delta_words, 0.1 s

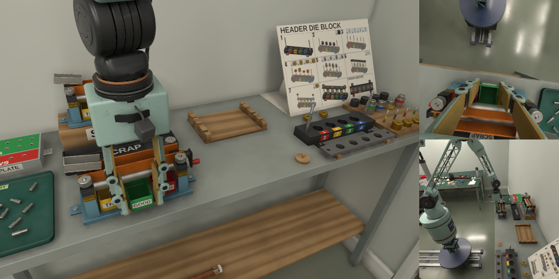R -128 426 422, 0 100 1, -91 0 -41, 57. Base. Camera 472, 2 56 83, 100 -3 0

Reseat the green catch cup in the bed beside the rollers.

R right 3 near 7 B500500500
